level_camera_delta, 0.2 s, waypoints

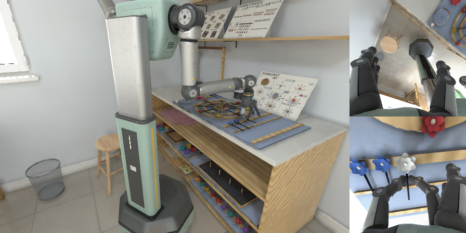R 446 454 1057, 9 99 5, 87 -10 48, 0, tips 0 -11 145, 23 85 142, 0 7 146, -23 87 141. L -221 -7 1557, 0 100 0, 84 0 -53, 126, tips 0 76 145, 23 -74 147, 0 -74 147, -23 -74 147. Base. Camera 1308, -1 38 92, 100 2 0

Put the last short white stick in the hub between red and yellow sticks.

R488482517500491500499t500505498i500495503m500490496r500496502 L500500500 B500500500
